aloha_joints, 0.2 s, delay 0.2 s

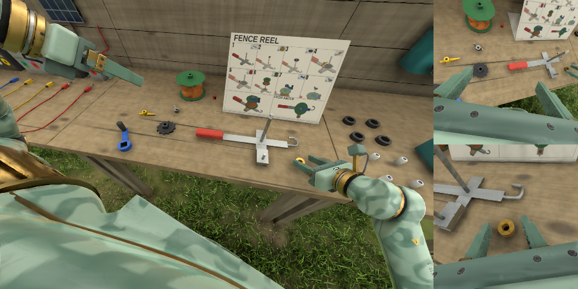R joints 24 30 -25 121 -159 73 -26, 516 -110 29, 58 57 -58, 70 -71 0, 52. L joints 7 66 60 142 -131 133 -12, 343 378 282, 64 -18 -75, -10 -98 15, 110. Torso joints 267. Base. Camera 161 35 453, 53 28 -80, 47 -88 0
[0.127, 1.153, 1.042, 2.483, -2.281, 2.329, -0.215, 1.00, 0.419, 0.520, -0.432, 2.111, -2.766, 1.267, -0.449, 0.47, 0.267, 0.000, 0.000, 0.000]

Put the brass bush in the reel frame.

[0.127, 1.153, 1.042, 2.483, -2.281, 2.329, -0.215, 1.00, 0.411, 0.498, -0.446, 2.075, -2.773, 1.231, -0.458, 0.47, 0.267, 0.000, 0.000, 0.000]
